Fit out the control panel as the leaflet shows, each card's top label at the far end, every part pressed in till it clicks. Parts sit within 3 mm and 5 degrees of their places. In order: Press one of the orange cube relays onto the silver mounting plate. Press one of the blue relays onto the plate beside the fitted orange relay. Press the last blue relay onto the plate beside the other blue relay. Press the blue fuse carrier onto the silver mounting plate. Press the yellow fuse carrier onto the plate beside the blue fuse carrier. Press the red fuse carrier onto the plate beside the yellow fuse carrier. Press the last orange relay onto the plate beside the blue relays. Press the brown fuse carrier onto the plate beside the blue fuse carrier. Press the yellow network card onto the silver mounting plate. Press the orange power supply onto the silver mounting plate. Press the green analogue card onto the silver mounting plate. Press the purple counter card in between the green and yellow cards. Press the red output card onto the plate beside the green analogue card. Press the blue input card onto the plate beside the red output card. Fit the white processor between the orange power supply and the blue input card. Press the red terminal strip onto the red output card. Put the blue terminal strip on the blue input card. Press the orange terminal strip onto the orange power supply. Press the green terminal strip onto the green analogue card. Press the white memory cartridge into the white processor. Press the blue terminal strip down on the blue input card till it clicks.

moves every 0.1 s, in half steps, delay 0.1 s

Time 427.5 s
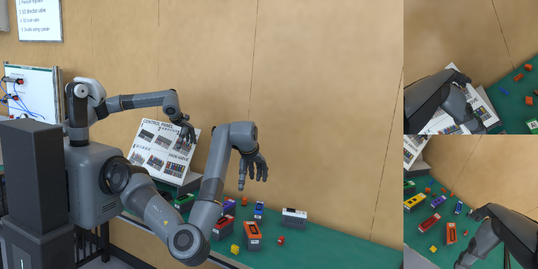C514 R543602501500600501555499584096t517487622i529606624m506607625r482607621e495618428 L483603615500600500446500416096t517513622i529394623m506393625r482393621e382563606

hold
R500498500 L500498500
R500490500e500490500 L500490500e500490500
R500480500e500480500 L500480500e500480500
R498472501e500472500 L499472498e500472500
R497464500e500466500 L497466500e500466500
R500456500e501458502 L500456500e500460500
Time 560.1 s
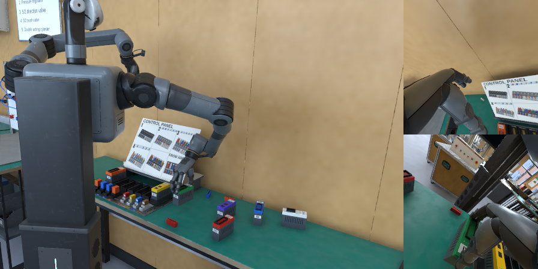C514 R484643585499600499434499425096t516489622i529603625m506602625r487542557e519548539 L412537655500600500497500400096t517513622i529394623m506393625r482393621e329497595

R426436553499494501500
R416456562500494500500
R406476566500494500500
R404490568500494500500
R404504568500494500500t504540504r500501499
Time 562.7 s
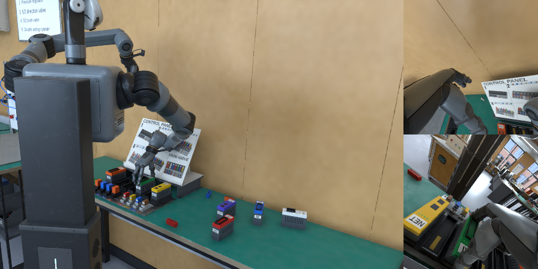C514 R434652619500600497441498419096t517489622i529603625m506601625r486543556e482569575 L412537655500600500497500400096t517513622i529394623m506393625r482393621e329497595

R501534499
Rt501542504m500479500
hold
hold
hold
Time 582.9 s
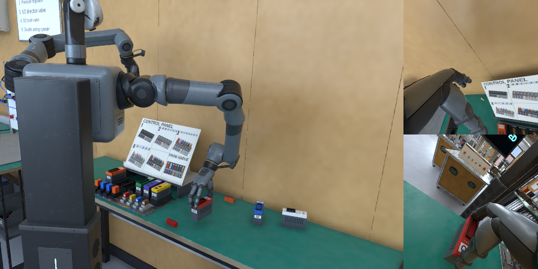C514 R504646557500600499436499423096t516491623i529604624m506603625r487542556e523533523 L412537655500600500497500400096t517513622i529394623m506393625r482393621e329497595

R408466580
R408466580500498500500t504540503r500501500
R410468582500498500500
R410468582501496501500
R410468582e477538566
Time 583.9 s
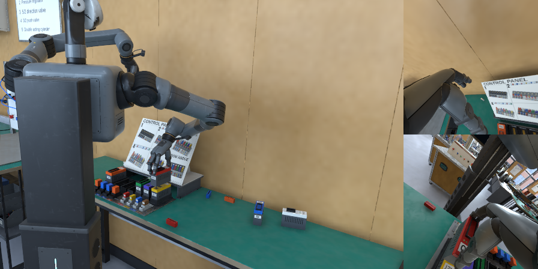C514 R454629601499600498439498420096t517491623i529604624m506603625r486543556e512553553 L412538655500600500497500400096t517513622i529394623m506393625r482393621e329497595

R410470582
R410478579500498500500
R414498575500498500500
R423524567
R445554549503498500500
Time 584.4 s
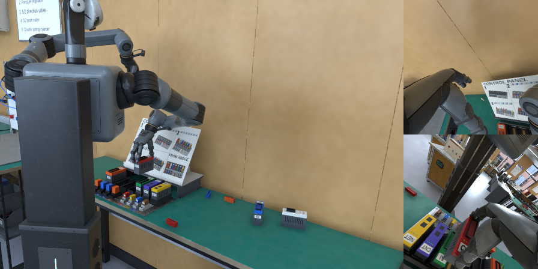C514 R430625622499600498441498419096t517491623i529604624m506603625r486543556e492559575 L412538655500600500497500400096t517513622i529394623m506393625r482393621e329497595

R466576531
R485580514
R497570503t503539503
R503548497
R503526497
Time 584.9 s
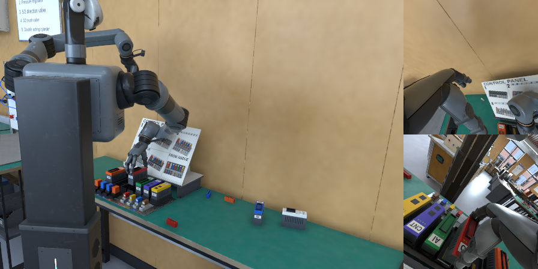C514 R424643628499600498442498419096t517491623i529604624m506603625r486543556e475565581 L412538655500600500497500400096t517513622i529394623m506393625r482393621e329497595

R501510499
hold
hold
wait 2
R500506497
R499514496500502500500
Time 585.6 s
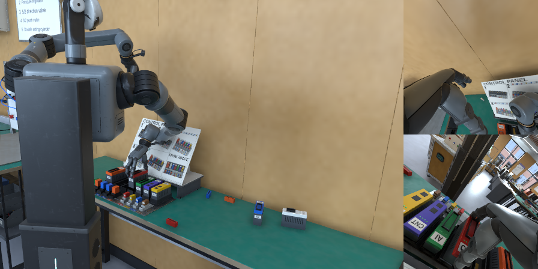C514 R424645628499600499442499419096t517491623i529604624m506603625r486543556e474567581 L412538655500600500497500400096t517513622i529394623m506393625r482393621e329497595

R499518496
R499520499t502538503i498477504
R499524499
R500530500
R500538500
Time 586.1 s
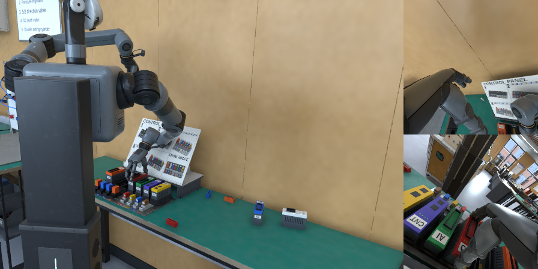C514 R424650627499600499441498419096t517490623i529604624m506603625r486543556e471569581 L412537655500600500497500400096t517513622i529394623m506393625r482393621e329497595

R500538500
R503534497
Rt500542503i498478504m500481501
hold
R501528501
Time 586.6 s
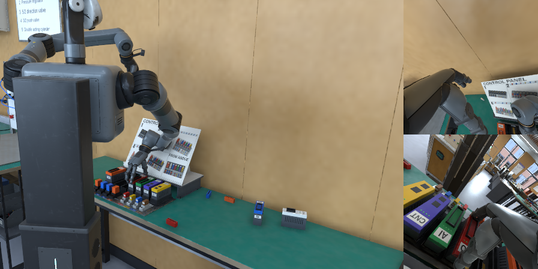C514 R424654627498600499441498419096t518490623i529604624m506602624r486543556e468570581 L412537654500600500497500400096t517513622i529394623m506393625r482393621e329497595

hold
R500528500
R500524500
R500510500
R499494501
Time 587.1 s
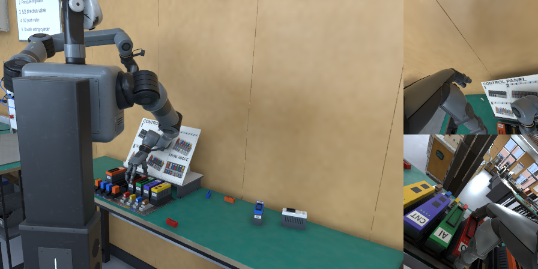C514 R424653627498600499441498419096t517490623i529604624m506603625r486543556e468570581 L412537654500600500497500400096t517513622i529394623m506393625r482393621e329497595

R500492500
hold
hold
hold
R497494500t503513503i500499501m500507500r500498504
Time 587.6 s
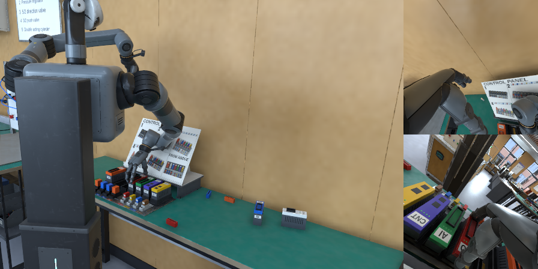C514 R424653627499600499441498419096t517491623i529604624m506603625r486543556e470570580 L412537655500600500497500400096t517513622i529394623m506393625r482393621e329497595

Rt509483493i501509496m500510499
Rt513479491i501506497m500512497r500498503
Rt514477489i501506497m500507498r500497503
Rt500493497i501507497m500499500
Rt493504502i501505498m500496501r500497503
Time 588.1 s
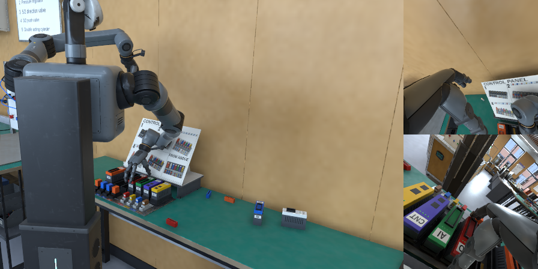C514 R423652627499600499441499419096t531472615i529608622m506615623r487539561e470569581 L411537655500600500497500400096t517513622i529394623m506393625r482393621e329497595

Rt490506503i500503499m500496501r500497503
Rr500497503
Ri500499500r500497503
Rt499502501r500497503
hold
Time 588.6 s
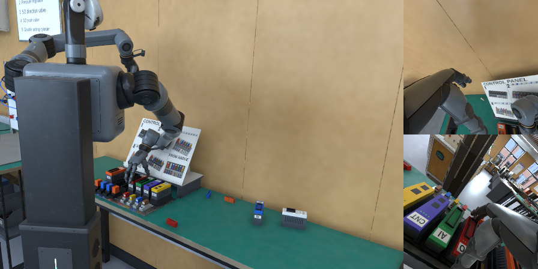C514 R424652627499600499441499419096t521478619i530611621m506611624r487534566e470569581 L412537655500600500497500400096t517513622i529394623m506393625r482393621e329497595

Ri500500501
Ri500499501
R500494500i500500501
R501484499
R514470495500508500500
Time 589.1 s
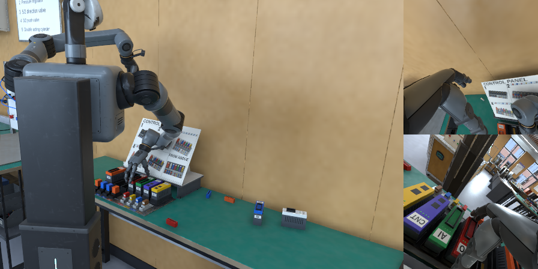C514 R424652627499600499441499419096t521480619i530611622m506611624r488533568e470569580 L412537655500600500497500400096t517513622i529394623m506393625r482393621e329497595

R532462487499516499500
R557462476499530499500
R582470467500544500500
R602484457500556500500
R612496453500562500500
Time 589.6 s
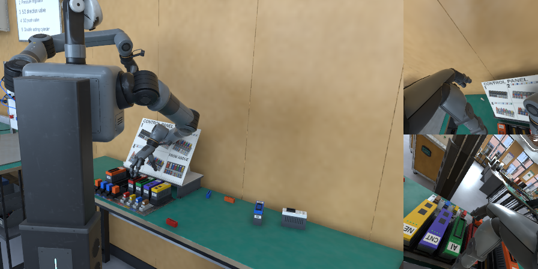C514 R435643623500600499425499434096t520480619i530610622m506611624r488533568e490566572 L411538655500600500497500400096t517513622i529394623m506393625r482393621e329497595

R616504452500564500500
R615506453499564499500
R615506453499564499500
R613506454500562500500
R615508453500562500500
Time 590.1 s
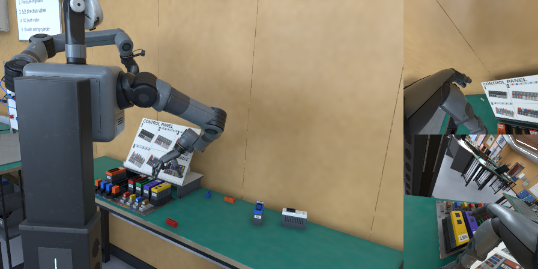C514 R469644609500600500400500493096t520480619i530610622m506611624r488533568e516556538 L412537655500600500497500400096t517513622i529394623m506393625r482393621e329497595

R615508453500564500500
R615506453500564500500
R615506453501562499500e513464420
R613508454501562499500
R615508453501564499500
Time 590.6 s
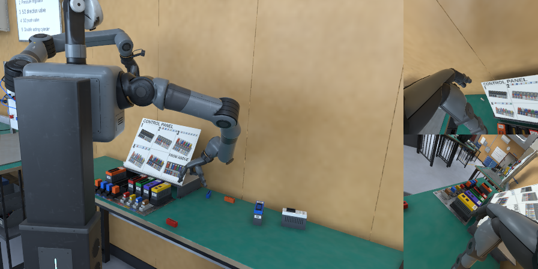C514 R498645598500600500411500545096t520480619i530610622m506611624r488533568e521547519 L412537655500600500497500400096t517513622i529394623m506393625r482393621e329497595

R615508456501564499500
R616508454500564497500
R616508454499564499500
R615508453500564500500
R613510454501562499500
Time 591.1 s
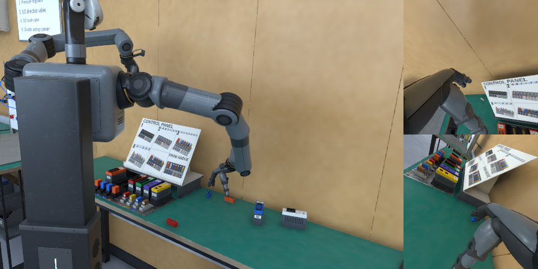C514 R529646585500600500452500587096t520480619i530610622m506611624r488533568e521542503 L412537655500600500497500400096t517513622i529394623m506393625r482393621e329497595

R616510454501562499500
R610508457501562499500
R603508458501558499500
R586506466501548499500
R566506474500538500500
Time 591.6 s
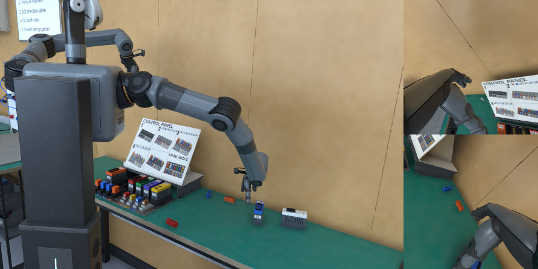C514 R559648573500600501507499600096t520480619i530610622m506611624r488533568e518545495 L412537655500600500497500400096t517513622i529394623m506393625r482393621e329497595

R542504486500524500500
R523502492499512499500
R507502496500506497500
R501500499
R499500499500500500500
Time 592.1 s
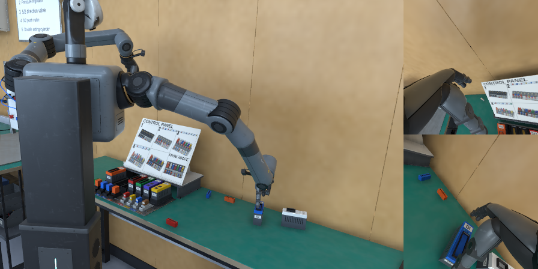C514 R570649569501600502527498596096t520480619i530610622m506611624r488533568e517546495 L412538655500600500497500400096t517513622i529394623m506393625r482393621e329497595

hold
hold
R501508501
R501518501
R500526500
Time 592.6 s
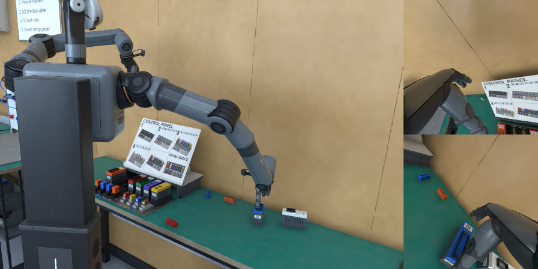C514 R570650569501600501527498596096t520480619i530610622m506611624r488533568e517547495 L412537655500600500497500400096t517513622i529394623m506393625r482393621e329497595

R500530500
R500528500
R500520500
R500510500
hold
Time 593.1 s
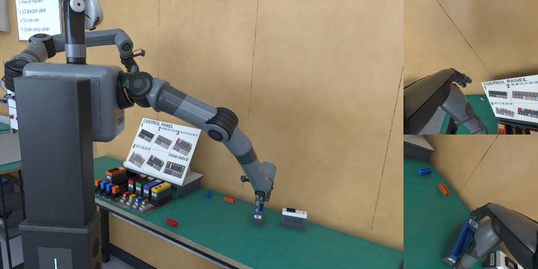C514 R570657569500600502527498596096t520480619i530610622m506611624r488533568e516553498 L412537655500600500497500400096t517513622i529394623m506393625r482393621e329497595

hold
Rt496510503i499493502m500493500r499507499
Rt496512504i499491503m500491500
hold
Rt499504502i500501500m500494501
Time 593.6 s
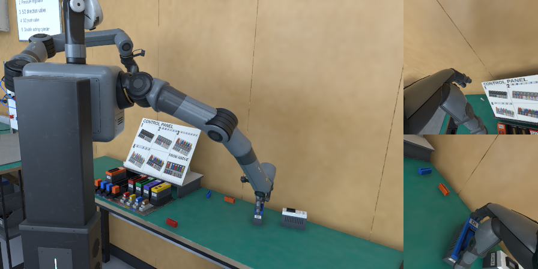C514 R570657569501600502527498596096t517485621i529603624m506603624r487539567e516554498 L412537655500600500497500400096t517513622i529394623m506393625r482393621e329497595

Rm500494501
R500498500m500499500
R500498500t500517504i500493502m500494500r500501499
Rt501531505i499486503m500486500r500500497
Rt501542504i499480504m500479500
Ri499481504r500500497
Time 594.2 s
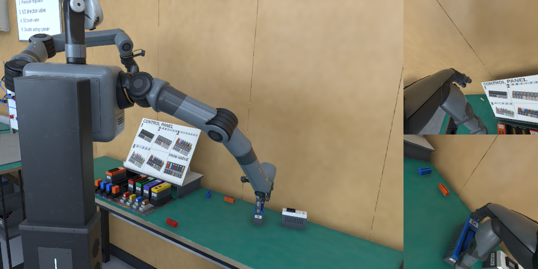C514 R571657569501600502527498596096t516488622i529603624m506601624r487540565e516554498 L412537655500600500497500400096t517513622i529394623m506393625r482393621e329497595

R499500499i499482504r500500497
R496496498t503542504r500500497
R490490501i499483503r500500497
R473480506500502500500
R449474515500504500500t504542504i499483503r500501497
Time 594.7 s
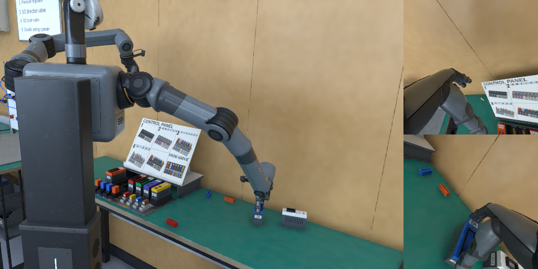C514 R570656569501600502527498596096t515488622i529601625m506600625r487540561e516553497 L412538655500600500497500400096t517513622i529394623m506393625r482393621e329497595

R420472523500506500500
R399472529500506500500
R384472532500506500500r500501499
R377472533500506500500
R376472534499506501500e507470504
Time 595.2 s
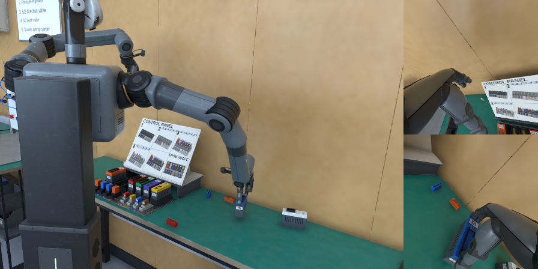C514 R544648576501600502533498594096t516488622i529601625m506600625r487542557e516541489 L412537655500600500497500400096t517513622i529394623m506393625r482393621e329497595

R379472534500506503500r500501499e511472517
R379474534501506501500e511482523
R379474534500506500500e510492526
R377472535499506501500e510506531
R378472537499506501500e509522536
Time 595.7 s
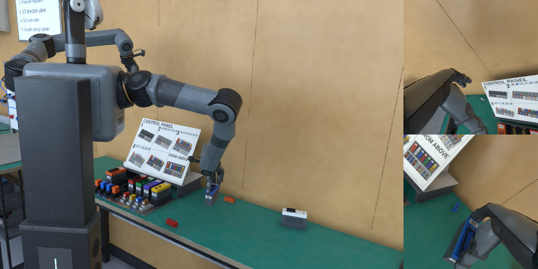C514 R512642585501600502539498592096t516488622i529601625m506600625r486543556e519538495 L412538655500600500497500400096t517513622i529394623m506393625r482393621e329497595

R381472540500506500500e505542534
R384470543500506500500e496566537
R385470547500506500500e486588543
R384472551500506500500e477602552
R385472556500506500500e465608565
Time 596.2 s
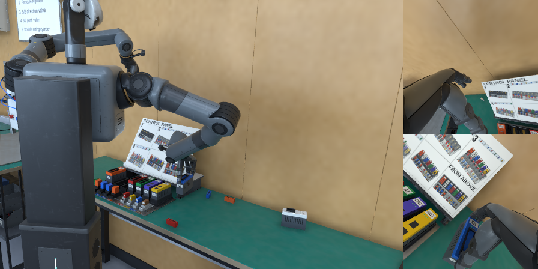C514 R483635595501600502544498590096t516488622i529601625m506600625r486543556e518552502 L412537655500600500497500400096t517513622i529394623m506393625r482393621e329497595

R388472559499506501500e455606578
R390472561499506501500e443598589
R392472563500506500500e432586597
R390472564500506500500t504540504e423574602
R390472564501506501500e416558603
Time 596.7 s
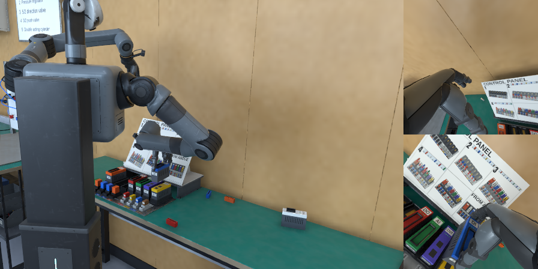C514 R453628611501600501550499587096t516488622i529601625m506600625r486543556e504579524 L412537655500600500497500400096t517513622i529394623m506393625r482393621e329497595

R392476563501508501500e409544602
R392482563500508500500e403530596
R399502559500506500500e407518582
R409526552500504500500e416510562
R434556537501504501500e436508537
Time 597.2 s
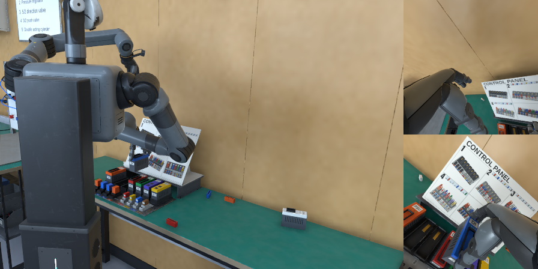C514 R424624628501600501556499583096t518488622i529602625m506600625r486543556e480590550 L412537655500600500497500400096t517513622i529394623m506393625r482393621e329497595

R458578523
R484582509t501540504i499482503
R499572501
R503552497
R503528497
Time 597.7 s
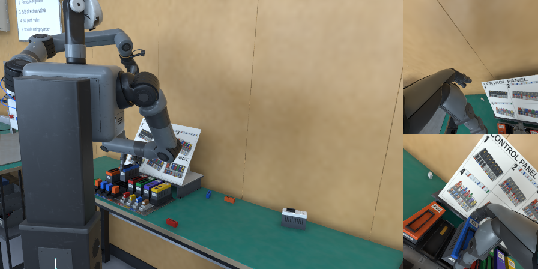C514 R413642635501600501557499582096t517488622i529601625m506600625r486543556e468593555 L412538655500600500497500400096t517513622i529394623m506393625r482393621e329497595

R501510499
hold
hold
hold
hold
hold
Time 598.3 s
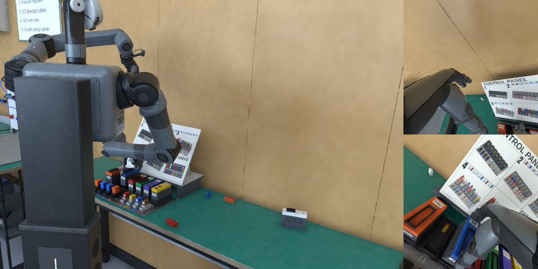C514 R413646634500600501557499582096t517488622i529601625m506600625r486543556e468593554 L412538655500600500497500400096t517513622i529394623m506393625r482393621e329497595

R501498501499502496500
R503498500497504494500
R503502500497504497500
R501508501
R501514501499502499500
